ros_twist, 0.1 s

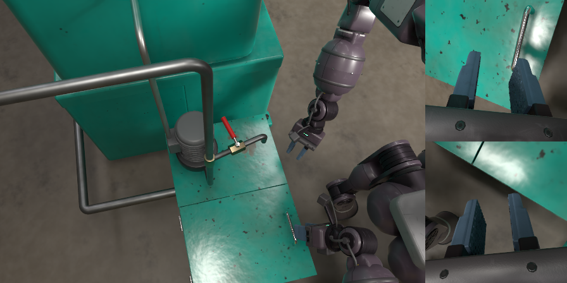R 371 -328 410, 43 38 -82, 63 -78 -3, 28. L 442 -72 459, 44 -37 -82, -88 0 -47, 34. Camera 727 12 1427, -8 -39 -92, -98 22 0

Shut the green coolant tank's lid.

right_twist: {linear: {x: 0.000, y: 0.000, z: 0.000}, angular: {x: 0.00, y: 0.00, z: 0.00}}
right_gripper: {position: 0.028}
left_twist: {linear: {x: 0.005, y: 0.002, z: 0.070}, angular: {x: 0.00, y: 0.00, z: 0.00}}
left_gripper: {position: 0.034}
